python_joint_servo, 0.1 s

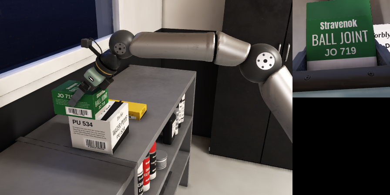R joints 24 36 42 61 -30 50 -169, 775 -8 556, 65 4 -76, 6 -100 0, 99. Torso joints 497. Camera 317 641 877, 32 -86 -39, -94 -35 0
arm.servo_j([0.416, 0.624, 0.727, 1.072, -0.523, 0.874, -2.949])
arm.gripper.move(0.099)
torso.move(0.497)

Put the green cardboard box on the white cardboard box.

arm.servo_j([0.528, 0.660, 0.820, 1.047, -0.561, 0.898, -3.005])
arm.gripper.move(0.094)
